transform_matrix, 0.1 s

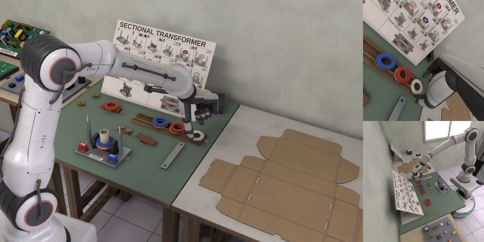R 630 -260 51, 0 -18 -98, 99 -11 2, 42, tips 21 23 177, 21 110 178, 9 62 105, -14 57 94, -30 56 85. Base. Camera -479 -549 899, 77 24 -58, 33 -94 5
matrix: 0.108 0.994 -0.004 0.630 0.978 -0.107 -0.181 -0.260 -0.180 0.016 -0.984 0.051; gripper: 0.042; thumb: 0.021 0.023 0.177; index: 0.021 0.110 0.178; middle: 0.009 0.062 0.105; ring: -0.014 0.057 0.094; little: -0.030 0.056 0.085
base: 0.000 0.000 0.000

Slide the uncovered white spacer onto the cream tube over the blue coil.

matrix: 0.109 0.994 0.003 0.631 0.977 -0.107 -0.184 -0.258 -0.182 0.023 -0.983 0.047; little: -0.030 0.056 0.084
